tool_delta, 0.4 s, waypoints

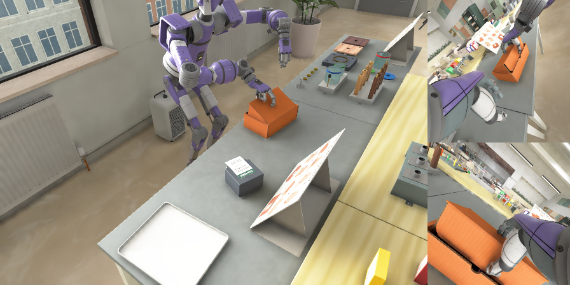R 243 811 1331, 19 96 -21, 73 -28 -63, 73, tips 15 4 124, 24 92 125, 7 91 125, -10 42 60. L 373 733 1638, 0 100 0, -6 0 100, 28, tips 15 -25 124, 23 -68 125, 7 -68 125, -10 -40 66. Base. Camera 925, -2 62 78, 100 3 0

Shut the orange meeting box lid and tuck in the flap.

R497498502506503499503t500498500i500502500m500503500r500500499 L500500500t500501500i500500500r500500499 B500500500
